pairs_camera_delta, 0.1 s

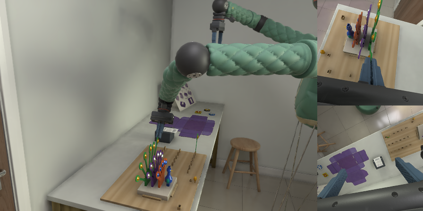R 341 -364 1455, -3 96 27, -49 22 -84, 110. L 0 152 1236, -20 92 -33, -95 -11 29, 2. Camera 688, 3 -96 -26

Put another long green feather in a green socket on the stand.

R: position x=+0 y=+0 z=+0 rotation rx=+0.0 ry=+0.0 rz=+0.1 | L: position x=-1 y=+8 z=-3 grip=-2
